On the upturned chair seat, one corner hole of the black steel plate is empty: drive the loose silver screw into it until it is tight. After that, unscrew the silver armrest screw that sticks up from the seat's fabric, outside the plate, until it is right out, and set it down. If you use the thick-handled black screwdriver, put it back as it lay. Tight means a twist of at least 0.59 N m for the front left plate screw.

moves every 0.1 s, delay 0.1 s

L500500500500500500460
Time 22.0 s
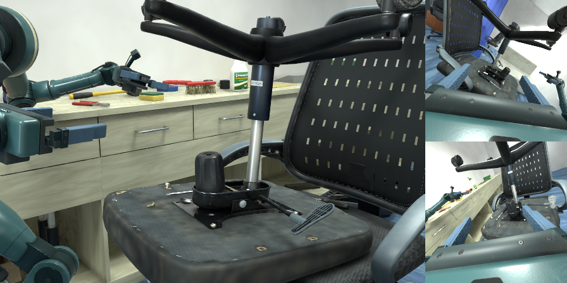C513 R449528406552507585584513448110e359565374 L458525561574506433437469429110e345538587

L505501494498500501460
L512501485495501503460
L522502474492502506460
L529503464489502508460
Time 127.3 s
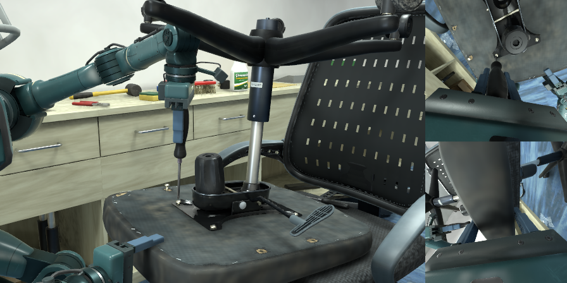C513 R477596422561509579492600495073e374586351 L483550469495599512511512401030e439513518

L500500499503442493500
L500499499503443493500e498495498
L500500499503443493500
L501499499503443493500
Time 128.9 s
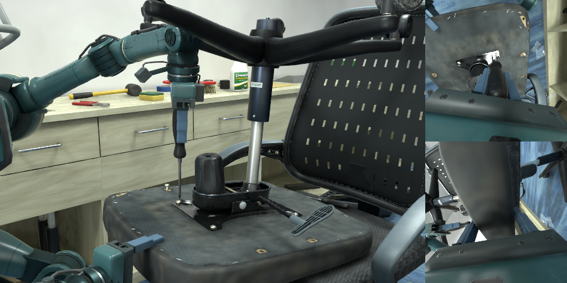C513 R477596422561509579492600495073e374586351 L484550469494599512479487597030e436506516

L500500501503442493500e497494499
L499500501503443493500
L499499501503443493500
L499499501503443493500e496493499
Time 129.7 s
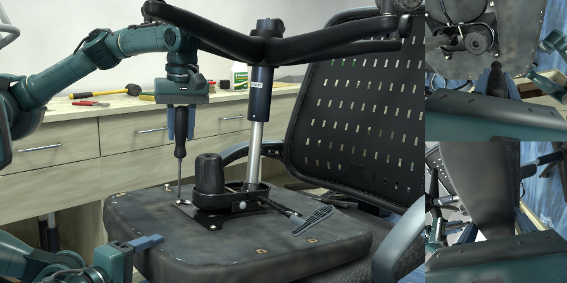C513 R477596422561509579492600495073e374586351 L484550469494599512408500461030e433501515

hold
hold
L500500500500500500500
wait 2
L499504500
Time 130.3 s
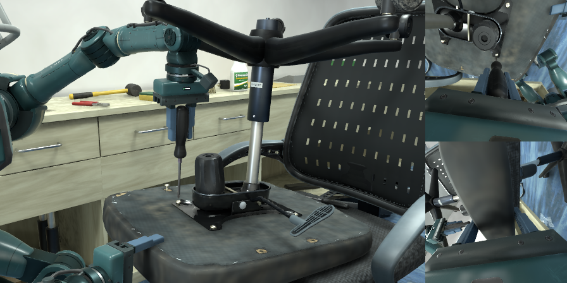C513 R477596422561509579492600495073e374586351 L484550469494599512413501450030e433500515

L499507500500504500500
L500506501498523502500
L501504501497544505500
L501504501497555507500e504507503
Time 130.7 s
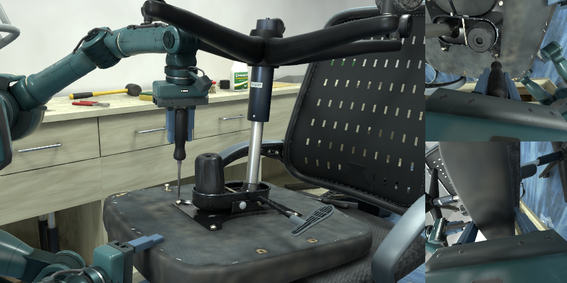C513 R477596422561509579492600495073e374586351 L483551469495599511405498470030e433501516

L501502500498557507500e503506499
L501502500498557507500
L501502500497558507500
L501502500497559507500e503507501
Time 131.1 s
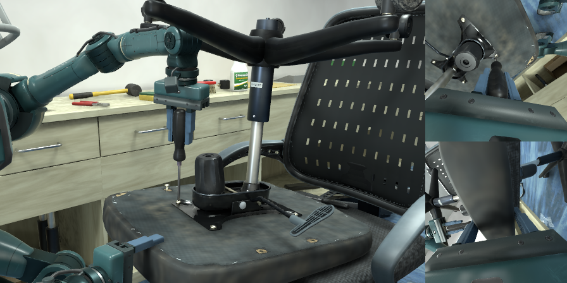C513 R477596422561509579492600495073e374586351 L484551469494599512413489549030e435504517

L501502500497558507500
L501502500497558506500
L501502500497558506500e503505502
L501502499497558506500
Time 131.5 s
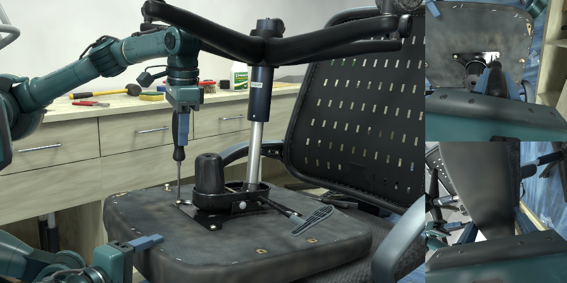C513 R477596422561509579492600495073e374586351 L484551469494599512479487597030e437507517

L501503499497558507500e501504500
L500503499496558507500
L500503499496558506500
L499503499496558506500
